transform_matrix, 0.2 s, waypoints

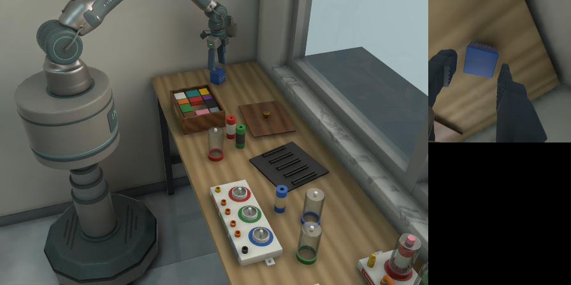R 626 351 91, 10 11 -99, 65 74 15, 65. Base. Camera 436 -1393 1000, 7 78 -62, 100 -10 -1
matrix: -0.752 0.651 0.097 0.626 0.659 0.744 0.114 0.351 0.002 0.150 -0.989 0.091; gripper: 0.065
base: 0.000 0.000 0.000

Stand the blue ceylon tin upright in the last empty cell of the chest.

matrix: -0.752 0.651 0.101 0.628 0.659 0.743 0.116 0.350 0.001 0.153 -0.988 0.070
